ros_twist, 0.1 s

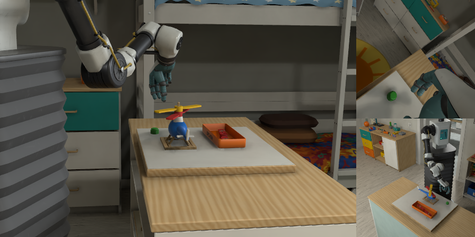R 551 -220 162, 9 -9 -99, 72 69 0, 46, tips 15 16 124, 24 77 126, 6 79 125, -10 40 66, -21 39 59. Base. Camera -952 -856 419, 92 35 -20, 36 -93 2

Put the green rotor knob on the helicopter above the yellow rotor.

twist: {linear: {x: 0.061, y: 0.071, z: -0.216}, angular: {x: 0.27, y: 0.23, z: -0.20}}
gripper: {position: 0.043}
thumb: {thumb_x: 0.000, thumb_y: 0.000, thumb_z: 0.000}
index: {index_x: 0.000, index_y: 0.000, index_z: 0.000}
middle: {middle_x: 0.000, middle_y: 0.018, middle_z: 0.000}
ring: {ring_x: 0.000, ring_y: 0.000, ring_z: 0.000}
little: {little_x: 0.000, little_y: 0.000, little_z: 0.000}
cmd_vel: {linear: {x: 0.000, y: 0.000}, angular: {z: 0.00}}
